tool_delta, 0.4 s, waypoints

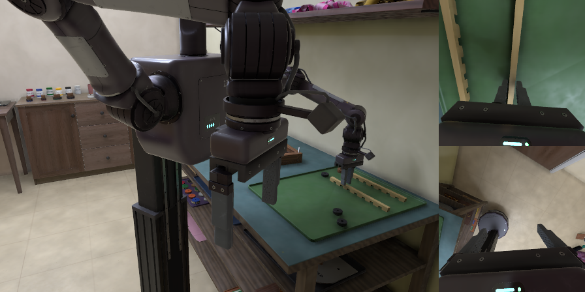R 39 219 350, 0 100 0, -57 0 -82, 110. L 530 573 1163, 0 100 0, -91 0 -41, 18. Base. Camera 608, 0 34 94, 100 0 0

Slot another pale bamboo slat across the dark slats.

R500500500 L500500504500500500482 B500500500
